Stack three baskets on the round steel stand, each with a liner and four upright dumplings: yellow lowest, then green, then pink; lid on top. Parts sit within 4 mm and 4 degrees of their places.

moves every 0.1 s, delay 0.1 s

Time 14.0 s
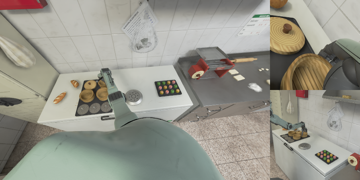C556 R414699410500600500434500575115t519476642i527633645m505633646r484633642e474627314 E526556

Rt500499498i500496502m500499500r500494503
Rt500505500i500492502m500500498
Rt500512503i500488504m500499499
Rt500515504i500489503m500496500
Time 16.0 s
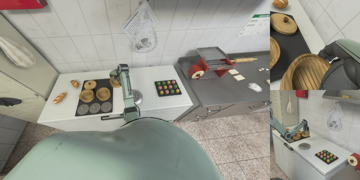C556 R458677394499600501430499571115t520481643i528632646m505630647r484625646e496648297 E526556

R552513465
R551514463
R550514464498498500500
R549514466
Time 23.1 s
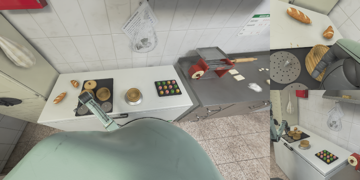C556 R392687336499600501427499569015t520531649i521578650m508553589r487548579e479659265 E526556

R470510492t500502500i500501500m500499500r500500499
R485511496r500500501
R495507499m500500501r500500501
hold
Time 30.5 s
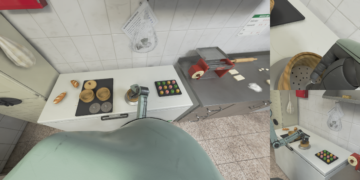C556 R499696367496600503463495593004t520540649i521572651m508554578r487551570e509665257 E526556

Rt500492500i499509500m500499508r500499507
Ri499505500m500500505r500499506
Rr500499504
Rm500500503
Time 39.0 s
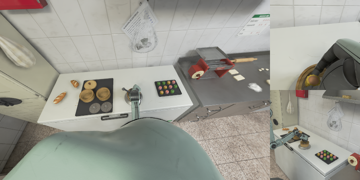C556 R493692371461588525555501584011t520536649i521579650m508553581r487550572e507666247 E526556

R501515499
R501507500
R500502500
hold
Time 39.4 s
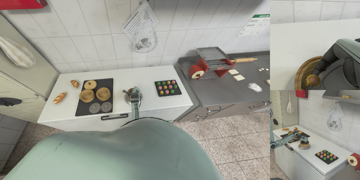C556 R493698371461588526555500584011t520536649i521579650m508553581r487550572e507666245 E526556

hold
Rt500503499i500496499
Rt500501500i500499500
Rt500499500i500501500
hold
Rt500499500i500501500
Rt500499500i500501500
Rt500497500i499503500
Rt500492500i499507500m500500502r500499502
Rt500493500i499505500r500499505
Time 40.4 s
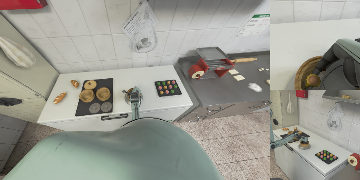C556 R493698371461588526555500584018t519531649i520584650m508553582r487550573e507666245 E526556

Rm500500503r500499506
Ri500499500m500499506
Rm500498505r500500503
R500499500m499499504
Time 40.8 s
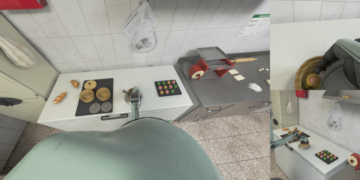C556 R493698371461588526555500584023t519527649i520586650m508552587r487549578e507666245 E526556

R500494500m499501502
R500487500
R501476500m500501501
R504468501
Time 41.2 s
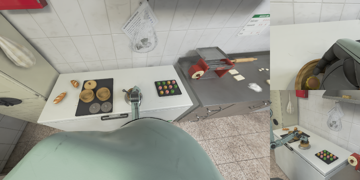C556 R493694371461588526555500583023t519527649i520586650m508552589r487549580e507666245 E526556

R516470504
R530478507
R544488510500501500500
R553497511
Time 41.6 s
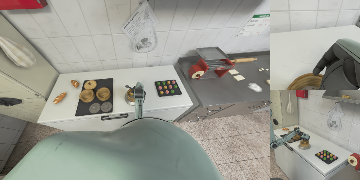C556 R505682374461588526556500583023t519527649i520586650m508552589r487549580e508666252 E526556

R557503512500502500500
R558506512
R557506512500502499500
R557506512500502499500
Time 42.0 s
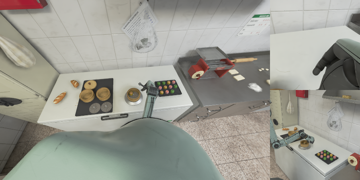C556 R531684379461588527557501582023t519527649i520586650m508552590r487549580e514664260 E526556

R557506512500502499500
R558506512500502499500
R558506512500502500500
R557506512500503500500
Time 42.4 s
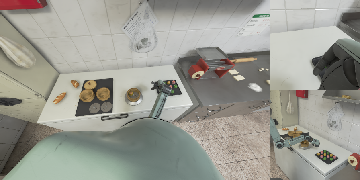C556 R556687384461588527559501581023t519527649i520586650m508552590r487549580e524661269 E526556

R557506512
R556506512500502499500
R554507511500502499500
R548508510
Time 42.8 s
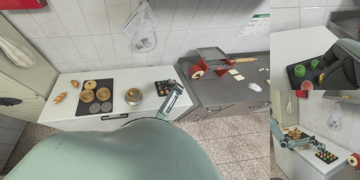C556 R579689389462588528561501580023t519527649i520586650m508552590r487549580e534656277 E526556

R534511507
R519513504
R507509502
hold
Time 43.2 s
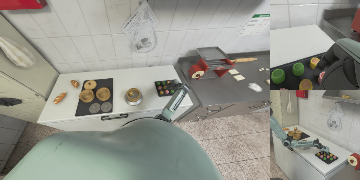C556 R592694392462588528561501579023t519527649i520586650m508552590r487549580e543650283 E526556

R499500500500501499500
hold
hold
R496509507t500499500i500501500
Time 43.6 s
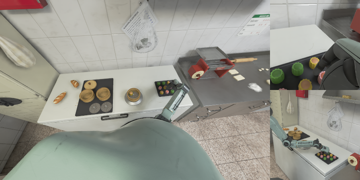C556 R592694392463588528562501579023t519527649i520586650m508552590r487549580e543650283 E526556

R492518513501500500500t500498500
R493523511
R496521505
R499513501
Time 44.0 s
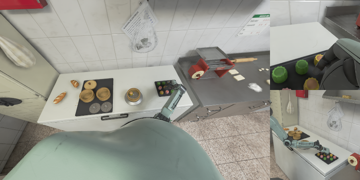C556 R589702396463588529561500579025t519525649i520587650m508553590r487549580e543649285 E526556

hold
hold
hold
Rt500503500i499498500
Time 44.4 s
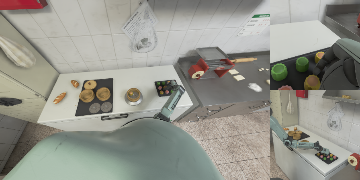C556 R589704396463588529562500579025t519525649i520587650m508553590r487549580e543649285 E526556

Rt500506500i500494500
Rt500506500
Rt500506500i501493500
Rt500505500i501494500
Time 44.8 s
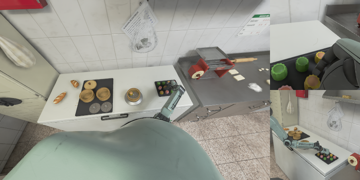C556 R589704396463588529562500579017t519530649i520582650m508553590r487549580e542649285 E526556

Rt500502500i500497500
Rt500504499i500495499m500500499r500500499
Rm500500496r500500497
R500499500t501507498i501493498r500500496
R500494500m500500496
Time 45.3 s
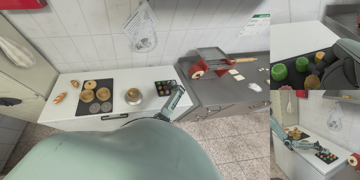C556 R589704396463588529562500579015t519532649i520579651m508553588r487549578e543649285 E526556

R498486500m500500496r500500497
R492475497500496500500m500500496r500501497
R483467494500491500500
R468468489500482500500
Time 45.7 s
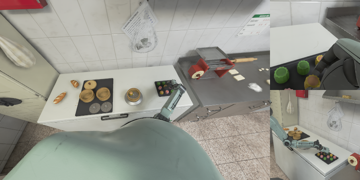C556 R587696395462588528559500581013t519533648i521578650m508553582r487549574e541650284 E526556

R454475485500473500500
R446483482500469501500
R444489481499468501500
R442494481499467501500
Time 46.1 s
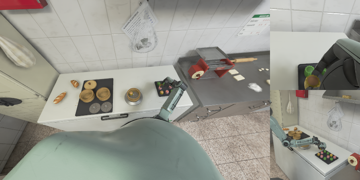C556 R570687389456589514529499596012t520534648i521578650m508553582r487550573e539652282 E526556

R442495481500467501500
R441495481500468502500
R441495481499468502500
R441495481499467501500
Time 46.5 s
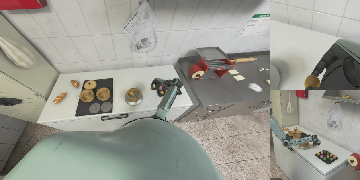C556 R541684378455589489476500597012t520534648i521577650m508553582r487550573e534652285 E526556

R441494481500467501500
R440494480499468501500
R440495480499469501500
R442496481500473501500
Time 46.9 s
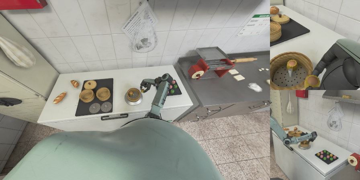C556 R516682369466589469433500575012t520534648i521577650m508553582r487550573e526652290 E526556

R448498482499479501500
R461505486499488501500
R476510491
R489507495
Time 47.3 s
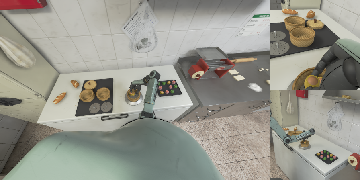C556 R498682362475589461417501556012t520534648i521577650m508553582r487550573e520653290 E526556

hold
hold
hold
R500509500
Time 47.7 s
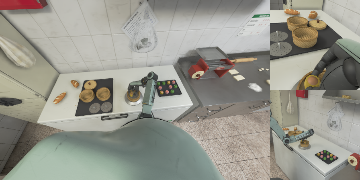C556 R495684361474588461417500555012t520534648i521577650m508553582r487550573e519654288 E526556

R501519500
R501525500
R501527500500499500500
R500523500
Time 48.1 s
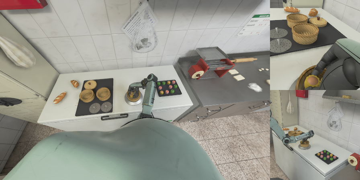C556 R495693361474588460417500555012t520534648i521577650m508553582r487550573e519654288 E526556

R500515500
R500507500
hold
hold
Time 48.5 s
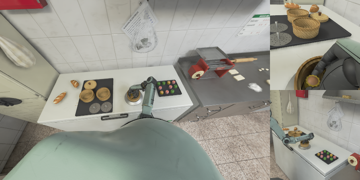C556 R495698361474588460416500555012t520534648i521577650m508553582r487550573e519654287 E526556

Rt500502500i500498500
Rt500499500i500499500
Ri500501500
Rt500499500
Rt500499500i500501500
Rt500499500i500502500
Rt500495500i499506500
Rt500495500i499506500m500500503r500499503
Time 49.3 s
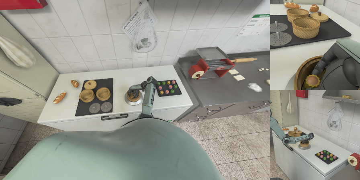C556 R495698361474588460416500555015t520532648i521580650m508553582r487550573e518654287 E526556

Rm500500506r500499505
Rm500500506r500499505
R500497500m500499504r500500504
R500491501m500500502
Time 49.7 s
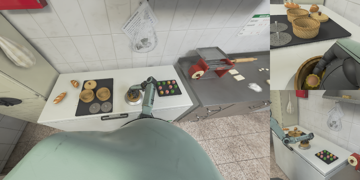C556 R495698361474588460416500555022t519527648i520585650m508552588r487548578e518654287 E526556

R500482501r500500501
R501472500m500501501
R509471504501502500500
R522479510503504498500
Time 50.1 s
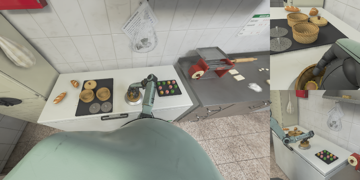C556 R496689361474588461417500555022t519527648i520585650m508552589r487549579e519654288 E526556

R535488516505509496500
R546495521509515493500
R551500523511518490500
R551502523511520488500
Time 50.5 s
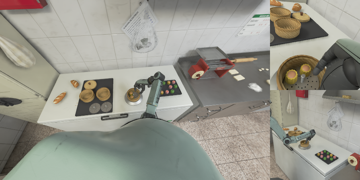C556 R513685370476594475427500569023t519527648i520585650m508553589r487549579e523653288 E526556

R551502524510520487500
R551503524510520486500
R552503525509520485500
R551504525507521484500
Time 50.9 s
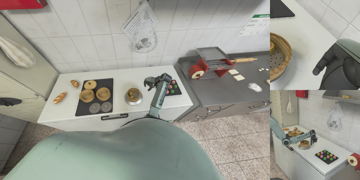C556 R536686381490599495452500587023t520527648i520585650m508553589r487549579e527654285 E526556

R551503526506521483500
R550503526506520483500
R549504527505520483500
R549504527503520482500
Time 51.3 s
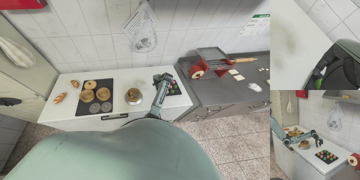C556 R560687393513599502481500598023t520527648i520585650m508553589r487549579e529653287 E526556

R550504528501520482500
R550503529500520482500
R547503527500518484500
R540504523500512488500
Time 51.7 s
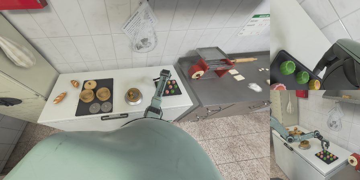C556 R583688405536593494512501599023t520527648i520585650m508553589r487549579e531646297 E526556

R535505520500508491500
R527509514500505494500
R517512509
R507509504
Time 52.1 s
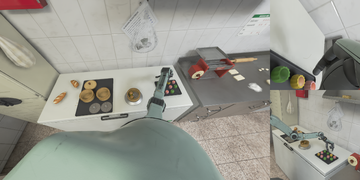C556 R598691412545589489523501597023t520527648i520585650m508553589r487549579e535636308 E526556

hold
hold
hold
R503513503t500498500i500502500
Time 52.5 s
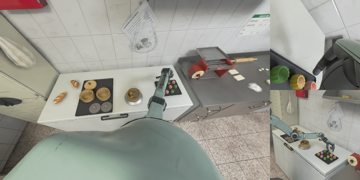C556 R599693412545588489523500597023t520527648i520585650m508553589r487549579e537634309 E526556

R505525506
R505527504
R503523501
R501513500
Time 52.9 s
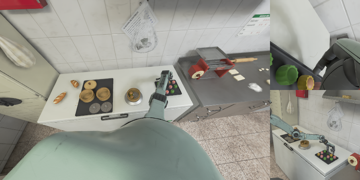C556 R601702414545588489523500597025t519526648i520587650m508553589r487549579e538629312 E526556

hold
R500499500
hold
hold
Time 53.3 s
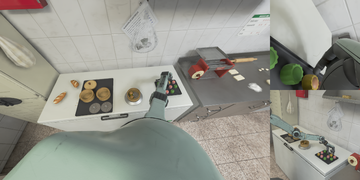C556 R601704414545588489523500597025t519526648i520587650m508553589r487549579e539628314 E526556

hold
Rt500503500i500496500
Rt500505500i500495500
Ri500495500
Rt500504500i500495500
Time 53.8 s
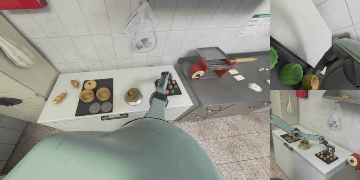C556 R601704414545588489523500597019t520530648i520583650m508553589r487549579e539628314 E526556

Rt500503500i500495500
Rt500503500i500494500
Rt500499500i500498499
Rt500503499i501495498m500500498r500500498
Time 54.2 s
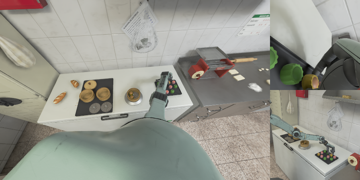C556 R601704414545588489523500597016t519531649i520579650m508553589r487549579e539628314 E526556

R500497500m500500496r500500496
R500490500t500505499i500497500
R497483498500499500500m500500496r500500496
R491478496500497500500m500500496r500501497
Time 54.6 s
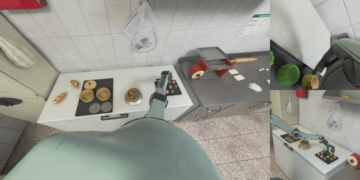C556 R601701414546588490523500597015t519531648i520579650m508553586r487549576e539629313 E526556

R487476494500496500500i501496499m500500496
R483477492500494500500
R476483490499491500500
R471487487499488500500t501505499r500500499
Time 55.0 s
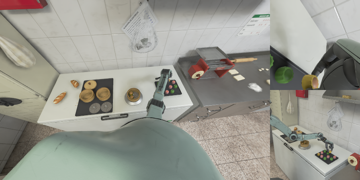C556 R592691410547588495512500599015t519532648i521578650m508553581r487550573e534640304 E526556

R468489486500487500500
R461491482500485500500
R453493478499482500500
R446495476499479501500
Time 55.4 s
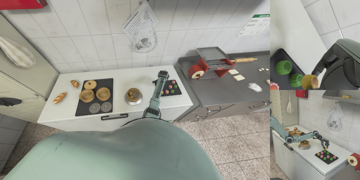C556 R578687404547588504492499600014t520532648i521578650m508553581r487550572e528648295 E526556

R443495475499478501500
R442496474499477501500
R441497474499477501500
R442497474499477500500
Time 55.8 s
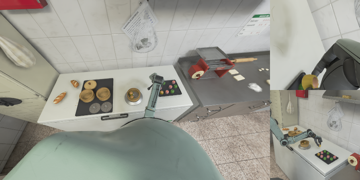C556 R550684392542588521456500590013t520533648i521578650m508553581r487550572e519659277 E526556

R442496474499477501500
R442496474499477501500
R443496475499477501500
R444497476499479501500
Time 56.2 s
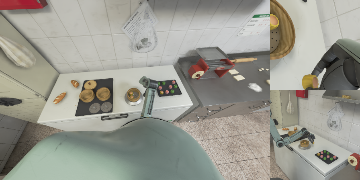C556 R527682383535588533430500572013t520533648i521578650m508553581r487550572e514662269 E526556

R446498477499483501500
R456503481499489501500
R470509487499495501500
R484510494
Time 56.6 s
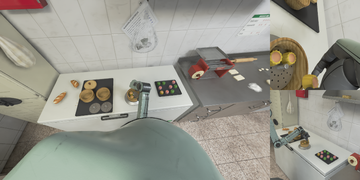C556 R506682374527588539417501555013t520533648i521578650m508553581r487550572e510664261 E526556

Rt502503500
R499502500
hold
hold
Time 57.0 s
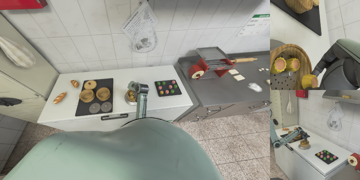C556 R503684373526588539416500555013t521533648i521578650m508553581r487550572e509664259 E526556

R500505500
R500514501
R500522501
R500526501
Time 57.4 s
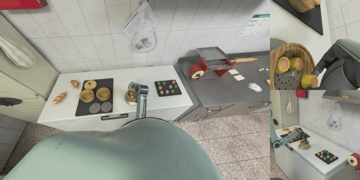C556 R503688373526589539417500555013t521533648i521578650m508553581r487550572e509665258 E526556

R500524500t499503499
R500518499
R500510499
R500504500
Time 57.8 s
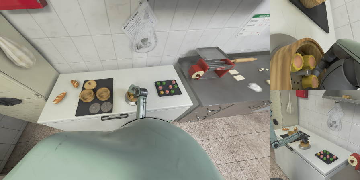C556 R503698373526589539417500555013t520533648i521578650m508553581r487550572e509665255 E526556

hold
Ri500497500
hold
Rt500501500i500498500
Rt501500500i500500499
Rt500499500i500501500
Rt500499500i500501500
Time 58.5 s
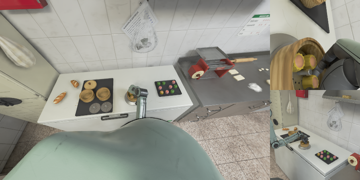C556 R503698374526588539416500555014t520533648i521578650m508553581r487550572e509665255 E526556

Rt500499500i500501500
Rt500498500i500502500
Rt500496500i500504500
Rt500497500
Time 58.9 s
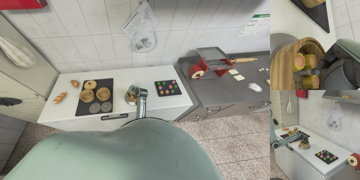C556 R503698373526589539417500555018t520530648i521581650m508553581r487550572e509665255 E526556

Ri499503500m500500502r500500502
Ri499502500m500500505r500499505
R500495500i499502500m500500503r500499506
R500488500t500499501m500500503
